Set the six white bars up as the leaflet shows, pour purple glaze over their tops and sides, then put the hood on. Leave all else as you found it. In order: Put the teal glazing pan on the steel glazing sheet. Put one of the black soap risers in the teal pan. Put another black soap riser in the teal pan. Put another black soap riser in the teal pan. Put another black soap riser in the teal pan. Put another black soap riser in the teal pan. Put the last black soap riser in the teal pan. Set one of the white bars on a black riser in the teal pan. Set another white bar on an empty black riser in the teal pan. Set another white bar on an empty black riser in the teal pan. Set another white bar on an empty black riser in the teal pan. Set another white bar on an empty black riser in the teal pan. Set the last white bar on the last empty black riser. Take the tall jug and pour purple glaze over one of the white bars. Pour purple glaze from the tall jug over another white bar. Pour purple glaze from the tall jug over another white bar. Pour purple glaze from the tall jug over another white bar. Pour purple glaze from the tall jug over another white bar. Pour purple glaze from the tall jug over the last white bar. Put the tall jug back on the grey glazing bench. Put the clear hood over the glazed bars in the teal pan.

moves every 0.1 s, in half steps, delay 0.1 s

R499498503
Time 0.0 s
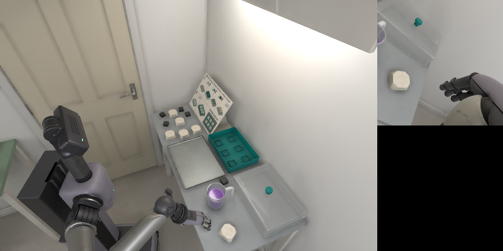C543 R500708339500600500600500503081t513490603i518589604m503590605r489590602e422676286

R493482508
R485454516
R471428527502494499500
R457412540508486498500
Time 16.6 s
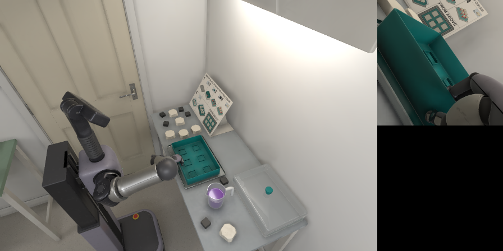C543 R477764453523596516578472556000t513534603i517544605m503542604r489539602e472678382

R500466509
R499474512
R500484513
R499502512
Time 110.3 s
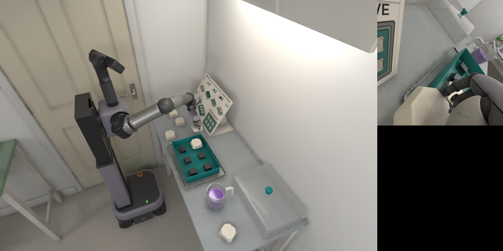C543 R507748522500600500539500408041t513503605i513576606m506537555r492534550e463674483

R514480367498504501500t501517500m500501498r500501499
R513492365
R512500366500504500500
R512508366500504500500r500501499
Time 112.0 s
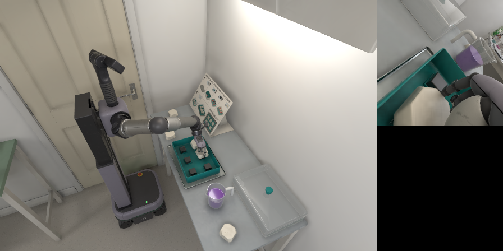C543 R514754469500600500534500406042t513503605i513576606m506538553r492535547e458674445

R496510502
R497510504
R497512504
R498512501
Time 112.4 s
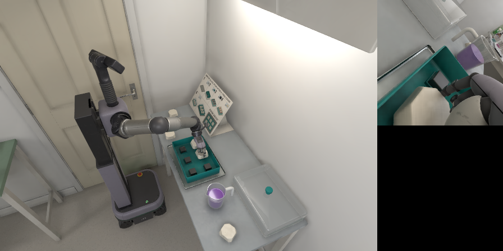C543 R513756469500600500534500406042t513503605i513576606m506538553r492535547e458675445

R498510501
hold
hold
hold
Rt500509500i500491500
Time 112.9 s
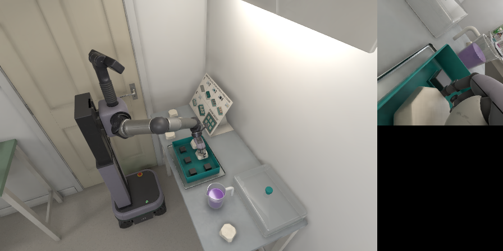C543 R513757469500600500534500406043t512502605i512576606m506538553r492535547e459676446

R498498501t499500500i500499500
Rt500498500i500501500
R498492501t500497500i500503500
R498472501499502498500t500497500i500504500
R494448505t500497500
R476434525t500497500i500503500m500499504r500499503
R453434545500502500500i500502500m500500505r500499505
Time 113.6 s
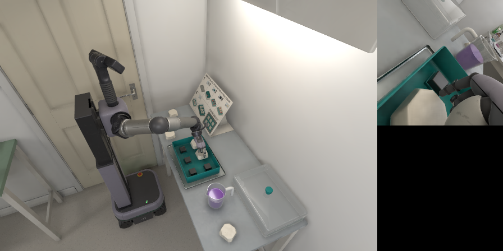C543 R513754469500600500533499406049t512498605i512581605m506538553r492535547e458674445

R431452568500504500500t500498500i500502500m500500505r500498505
R415472582m500500505r500499505
R408488590m500499504e504480536
R404496592500504500500m500499504
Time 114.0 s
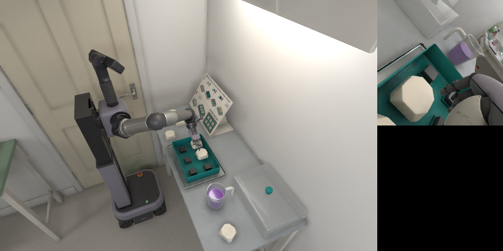C543 R504746479501600500532500405053t512495605i512583605m506538558r492533553e456668447

R402500593
R402500593501504502500
R402500593r500500501
R402498593501504502500
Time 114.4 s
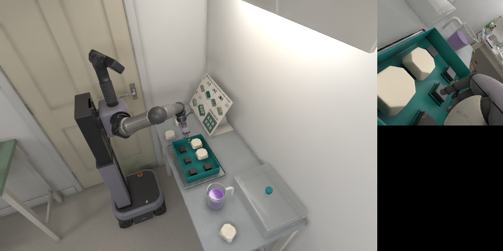C543 R488745494501600500530499405052t512495605i512583605m506537562r492533555e457665456

R401500594
R403500595
R404506592500502500500
R411512587500504500500
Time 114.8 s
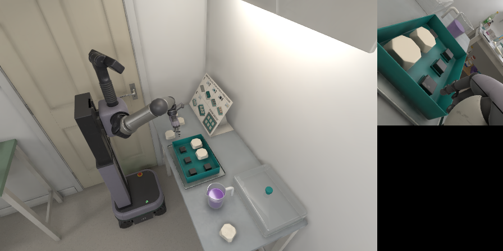C543 R473745509501600500528500404052t512495605i512583605m506537562r492533556e458663469

R430530567
R454542544
R475538523501502502500
R489522510
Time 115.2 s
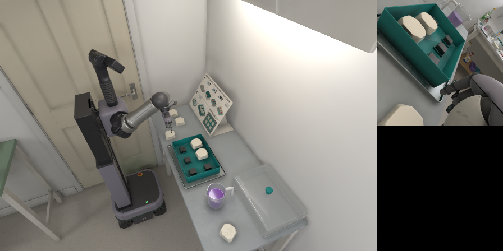C543 R460749521501600499527499404052t512495605i512583605m506537562r492533556e457664483

hold
hold
hold
R498516501t500497499i500503499
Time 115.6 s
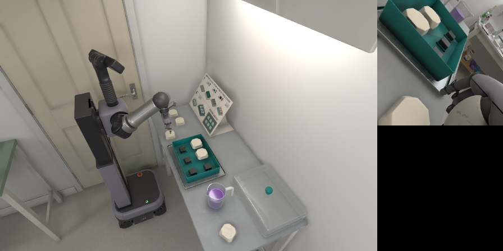C543 R459752522501600500526500404052t512495605i512583605m506537562r492533556e458666485

R498534501
R500552500
R500558500
R497554499501500502500
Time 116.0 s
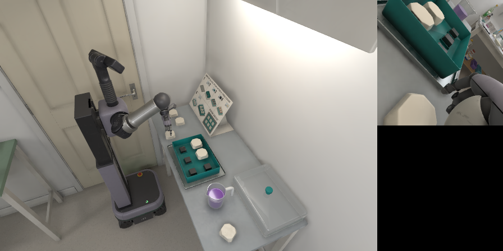C543 R459758522500600500526500403057t512492604i512586605m506537562r492533556e459668487

R497546499
R497530499
hold
hold
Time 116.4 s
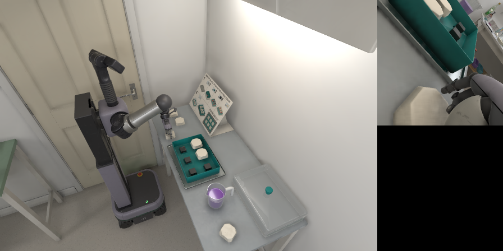C543 R459765521499600500526500403057t512492604i512586604m506537562r492533556e461673490

hold
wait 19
Rt500508501i500492501
hold
Rt500507501
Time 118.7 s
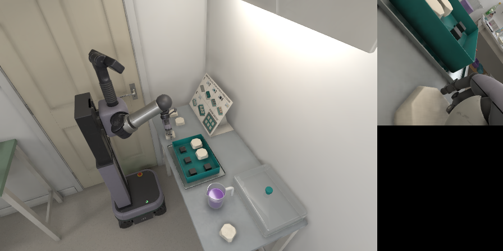C543 R459765521500600500526500403051t512496604i512582605m506537562r492533556e461673490

Rt500505500i500495500
Rt500504500i500496500
Rt500504500i500496500
hold
Rt501510501i501490501m500500498r500501498
Rt501517500i501483500m500500497r500500497
Rt501518500i501482500
R500486500t501518499i501482499m500500497r500500498
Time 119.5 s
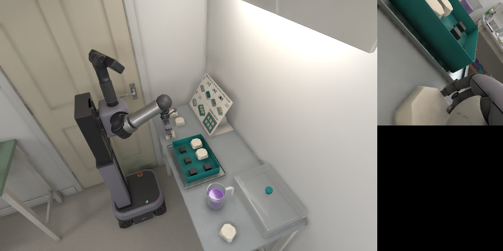C543 R459766521500600500526500403042t512502605i513576605m506537561r492534555e461673490

R499460498500498500500m500500497r500500498
R500428491r500500498
R500398478500496500500m500500497r500500498
R501392455500496500500
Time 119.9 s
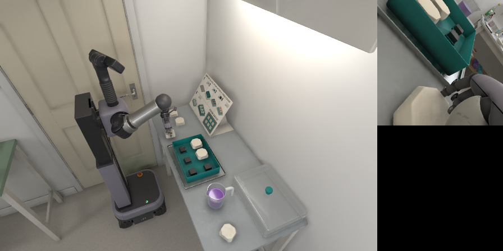C543 R459760521500600500527500404041t512502604i513575605m506537557r492534551e460670487

R503410423m500500498r500500498
R513438396498496501500m500500498r500500498
R527466381497496499500
R547484380500494500500
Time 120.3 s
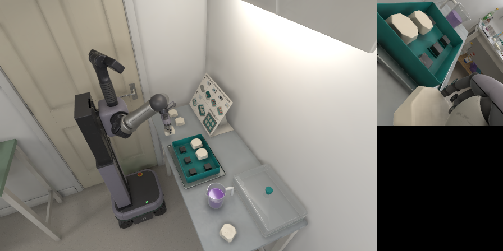C543 R460745510500600500529501404041t512502604i513575605m506537555r492534549e456661471

R568494392m500501499r500501499
R586506406498496501500
R596524421497496499500
R588542438497496499500
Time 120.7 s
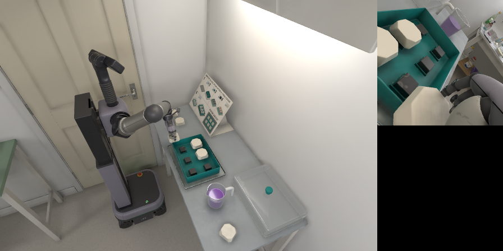C543 R470744492499600501531501405042t512502604i513575605m506538553r492534548e453662451

R563556459499496498500r500501499
R537554476e519534493
R517538490
R505518497499498498500
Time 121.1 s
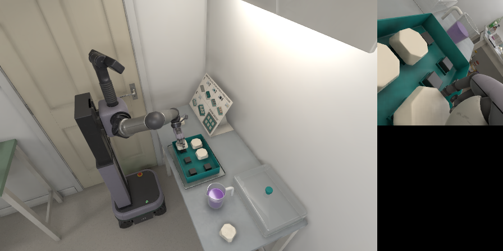C543 R482752484499600500533501406042t512502604i513575605m506538553r492535547e455668446

hold
R498500501
hold
hold
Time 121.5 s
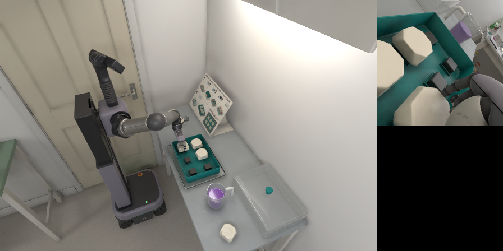C543 R483754483500600500534500406042t512502604i513575605m506538553r492536547e456669446

R499500503
R497504504
R497508504500498500500
R496510502
R498512501
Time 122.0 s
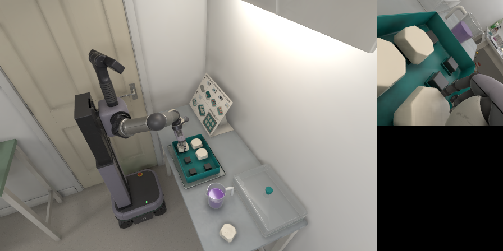C543 R483755483500600500535500406042t512502604i513575605m506538553r492536547e456670446

R498512501
R498512501
R498508501
hold
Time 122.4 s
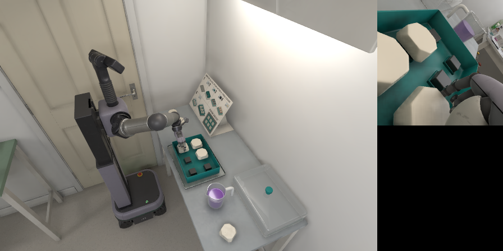C543 R483757483499600500535500406042t512502604i513575605m506538553r492536547e457670447

hold
Rt500515500i501486500
Rt500506500i500495500
R499498503t500499500i500501500
R499492503t500498500i500502500
R499468503500502500500t500497500i500503500
R498442510t500496500i500504500
R494432543499504498500t500495500i500505500m500499504r500499503
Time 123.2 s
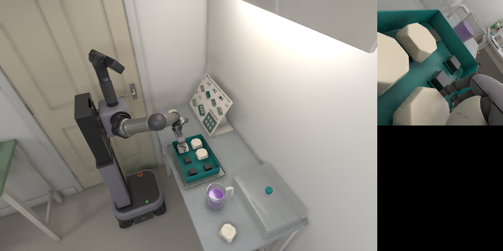C543 R483756483499600500535500406046t512500604i512578605m506538553r492536547e456670447

R489436580499506498500i500504500m500500505r500499504
R489456616m500500505r500500506
R487478637498506501500m500500505r500499505
R485492645500506500500m500499504r500499504
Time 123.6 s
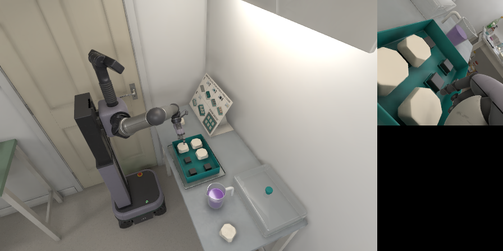C543 R482747491500600500533500405053t512495604i512583605m506537557r492535550e456665454

R482498648501506502500m500499504
R481500651503506501500r500500502
R481500651503506501500
R483500650502506499500
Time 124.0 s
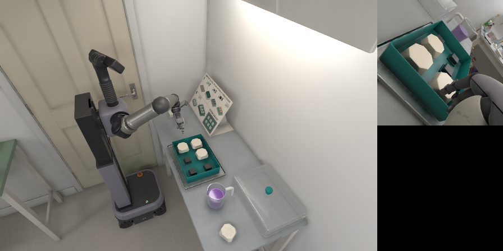C543 R480745514500600499529499404052t512495604i512583605m506536562r492534555e459666476

R482500648500506500500
R482504648500506500500
R483510641
R486528611502504499500
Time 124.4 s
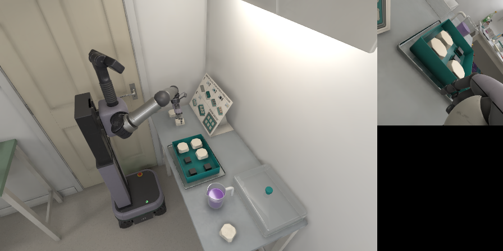C543 R478745538500600499526499403052t512495604i512583605m506536563r492534556e457672498

R490544573
R493538537
R498522514
hold
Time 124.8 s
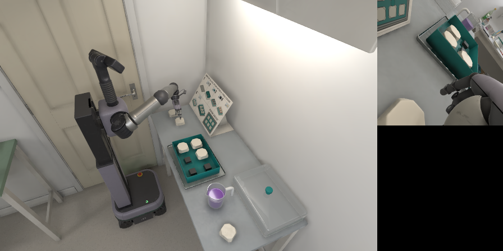C543 R475751556500600499523499403052t512495604i512583605m506536563r492534556e454681512

hold
hold
R498518501t500497500i500503500
R500536500500502500500
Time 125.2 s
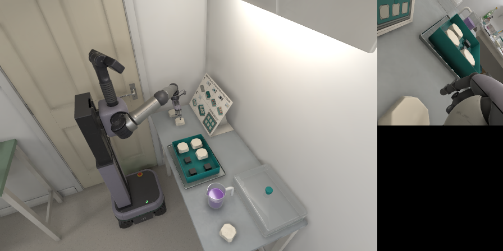C543 R475752557500600500523500403053t512495604i512583605m506536563r492534556e453682513

R499552498
R499558498
R497554499
R497546499
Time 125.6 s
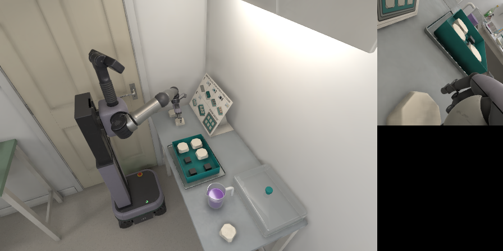C543 R476761557500600500523500403057t512492604i512586605m506536563r492534556e454686514

R497530499
hold
hold
R500500500
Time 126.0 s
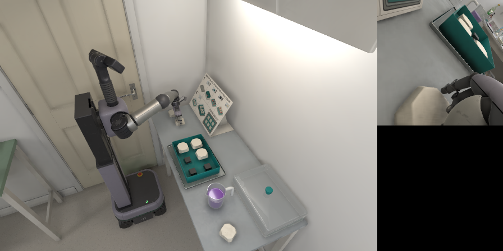C543 R475766557500600500523500403057t512492604i512586605m506536563r492534556e454690515

hold
hold
Rt500507501i500493501
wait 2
Rt500503500i500496500
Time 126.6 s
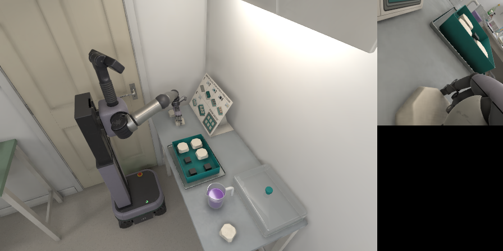C543 R476766557500600500523500403049t512497605i512581606m506536563r492534556e454690515

Rt500503500i500497500
Ri500497500
Rt500503500i500499500
Rt500502500i500498500
Rt501508501i501491501m500500498r500500498
Rt501515500i501484500m500500497
R499484498t501517500i501483500r500500497
R499458494i501483500m500500497
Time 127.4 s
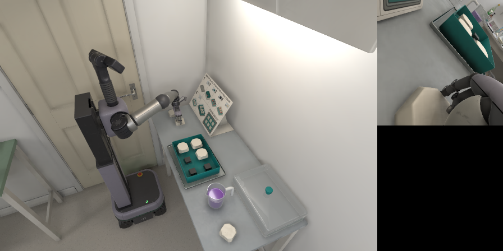C543 R476766557500600500523500403042t513502605i513576606m506536560r492534554e454690515

R501430479502498499500t500517500m500500497r500500498
R504410456r500500498
R507406430500496500500i501483499m500500497r500500498
R511418406500496500500
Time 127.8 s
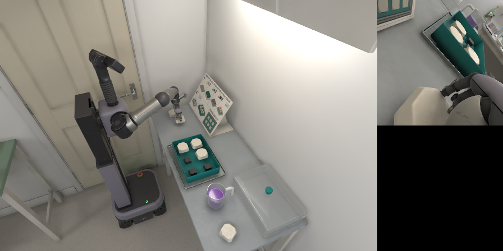C543 R476755553500600501523500403041t513502605i513575606m506536557r492534552e455683510

R514438389498496501500m500500497r500500498
R517458377500496500500
R518474370498496501500
R519486367498496501500m500501499r500501498
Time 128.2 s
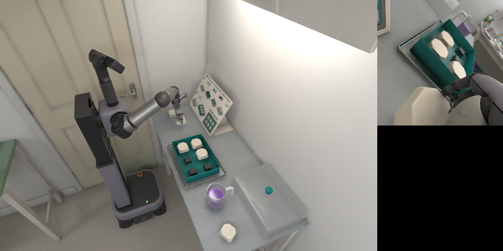C543 R479745535501600501526501403041t512502605i513575606m506536554r492534550e459671494

R517492368498496501500
R517496368
R517498368500496500500
R517498368500496500500t501517500m500501499r499501499
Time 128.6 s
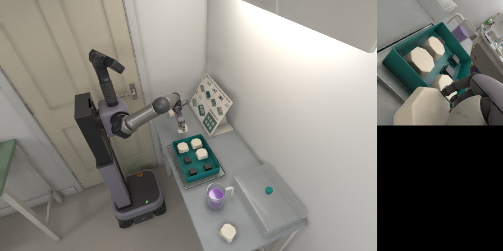C543 R483744513500600500528500404042t512502605i513575606m506537553r492535548e460666474

R517500368
R517500368498496501500
R517504368
R517508368499496498500
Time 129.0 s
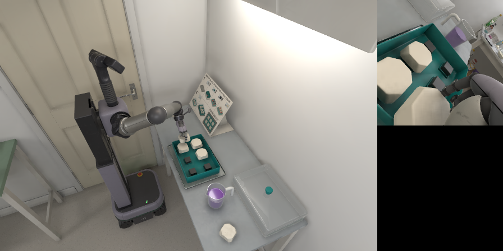C543 R486744490500600501530501405042t513502605i513575606m506538553r491536547e456665453

R517516372499496498500
R515528378
R513540396498496501500
R510550424
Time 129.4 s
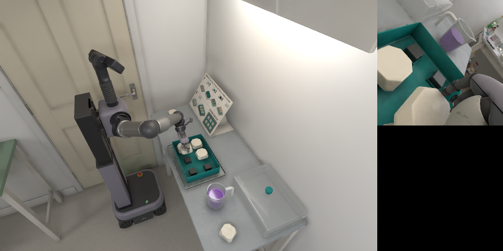C543 R489747469501600501532501405042t513502605i513575606m506538552r491536547e449670434

R506546453
R503530479
hold
hold
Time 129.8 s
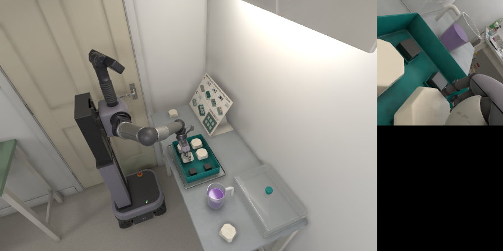C543 R491754461500600500533501406042t513502605i513575606m506538552r491536547e447675427

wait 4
R499498503
hold
hold
R501500502
R501502502
R503504501
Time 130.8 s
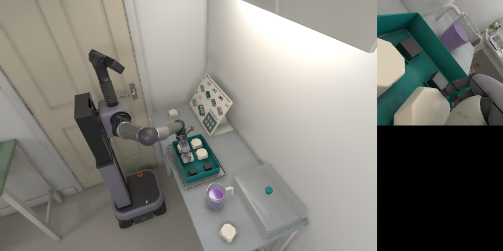C543 R491755461500600500533500406042t513502605i513575606m506538552r491536547e447676428

R501508502
R500510500
R498512501
R498512501
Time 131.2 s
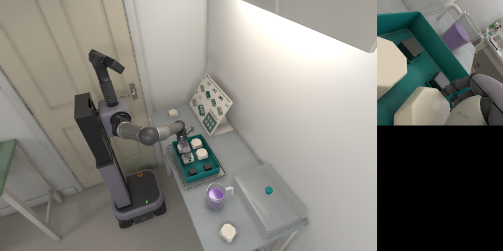C543 R491756461500600500533500406042t513502605i513575606m506538552r491536547e448676428

hold
hold
hold
Rt501512500i500488500
R498498501t500503500i500497500
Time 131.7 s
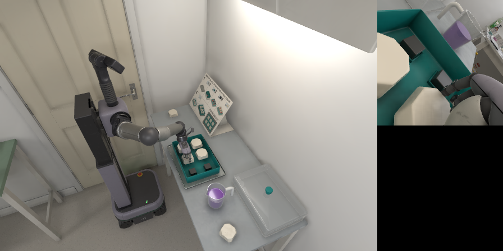C543 R491758461500600500533500406043t513501605i513575606m506538552r491536547e448676428

Rt500499500i500501500
R499492503500498500500t500498500i500502500
R499470503500490500500t500497500i500503500
R497446508499480498500t500497500i500504500
R489434534499470498500i500505500m500499501r500499501
R481434567500462500500m500499505r500499504
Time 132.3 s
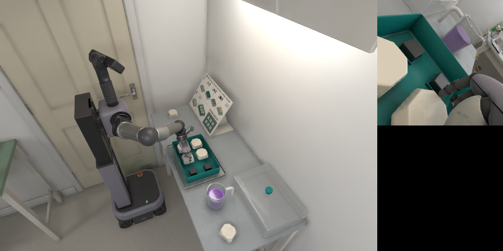C543 R491754461500600500538500407048t513498605i513579605m506538552r491536547e446675427

R475454601500458500500t500499500i500502500m500498506
R469474621500456500500t500499500i500501500m500499506r501499505
R467492631500456500500t500499500m500500505r501499504
R464498634500456500500t500499500m500500504r500499504e540470589
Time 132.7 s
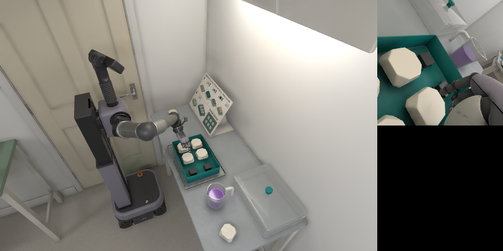C543 R488746475501600500557500418051t512496605i513583605m506536558r491535551e446669432

R465500636501456502500
R463500637501454502500r500500502
R465500636501454502500
R463500637500454500500
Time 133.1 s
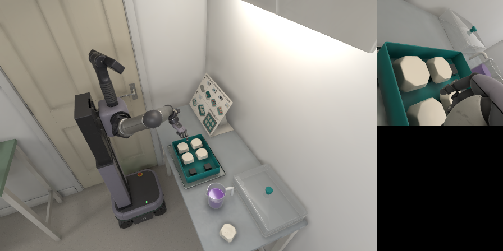C543 R482745496501600500576499435052t512495605i513584605m506536562r491534555e453664448

R465500636500454500500
R463500637501454502500
R463500637503456501500
R463500637503456501500
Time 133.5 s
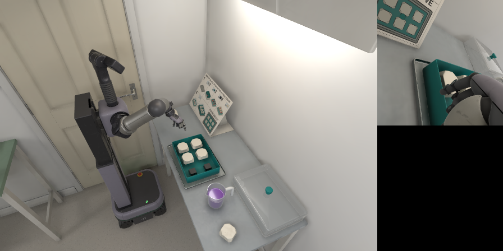C543 R477746519501600499590499457052t512495605i513584605m506536562r492534556e456662465

R463500637502454499500
R465500636500454500500
R464500634500454500500
R464498634500454500500
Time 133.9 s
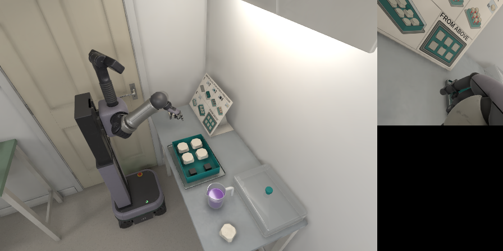C543 R471746541500600499598499481052t512495605i513584605m506536562r492534556e456662482

R464498634502454499500
R464500634503456501500
R465504632503456501500
R467510626500456500500
